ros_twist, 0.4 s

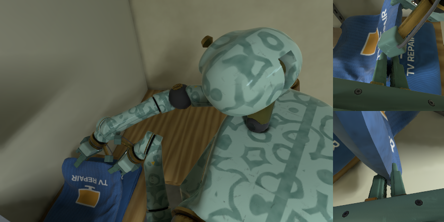R 599 152 397, 45 63 -63, -30 78 56, 8. L 457 97 400, 66 47 -59, 35 -88 -31, 8. Base. Camera -38 293 1042, 51 -57 -64, -80 -59 -12

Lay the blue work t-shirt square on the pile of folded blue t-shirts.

right_twist: {linear: {x: 0.020, y: -0.057, z: -0.060}, angular: {x: -0.13, y: -0.06, z: 0.00}}
right_gripper: {position: 0.005}
left_twist: {linear: {x: 0.021, y: -0.056, z: -0.062}, angular: {x: -0.06, y: -0.02, z: 0.01}}
left_gripper: {position: 0.005}
cmd_vel: {linear: {x: 0.000, y: 0.000}, angular: {z: 0.000}}
